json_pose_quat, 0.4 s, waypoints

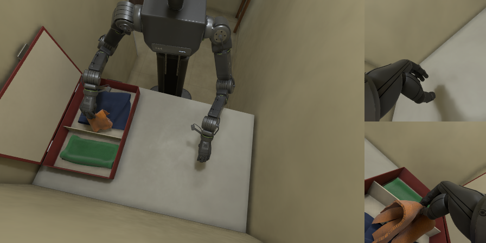R 447 -367 174, 30 -4 -95, 95 -11 30, 1, tips 8 30 104, 18 42 105, 6 46 107, -11 39 103, -24 40 92. L 580 211 122, 17 0 -98, -98 4 -17, 36, tips 12 -15 104, 18 -64 105, 4 -64 105, -10 -64 102, -23 -66 92. Base. Camera 773 35 1097, -36 6 -93, -8 99 10
{"right": {"position": [0.447, -0.367, 0.174], "rotation": [0.117, 0.738, 0.657, 0.100], "gripper": 0.001, "thumb": [0.008, 0.030, 0.104], "index": [0.018, 0.042, 0.105], "middle": [0.006, 0.046, 0.107], "ring": [-0.011, 0.039, 0.103], "little": [-0.024, 0.040, 0.092]}, "left": {"position": [0.580, 0.211, 0.122], "rotation": [0.062, -0.692, 0.717, -0.062], "gripper": 0.036, "thumb": [0.012, -0.015, 0.104], "index": [0.018, -0.064, 0.105], "middle": [0.004, -0.064, 0.105], "ring": [-0.010, -0.064, 0.102], "little": [-0.023, -0.066, 0.092]}, "base": [0.000, 0.000, 0.000]}

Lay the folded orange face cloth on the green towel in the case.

{"right": {"position": [0.538, -0.381, 0.117], "rotation": [0.097, 0.740, 0.661, 0.078], "gripper": 0.000, "thumb": [0.018, 0.065, 0.084], "index": [0.015, 0.020, 0.094], "middle": [0.004, 0.031, 0.099], "ring": [-0.011, 0.038, 0.103], "little": [-0.023, 0.041, 0.092]}, "left": {"thumb": [0.013, -0.015, 0.104]}}
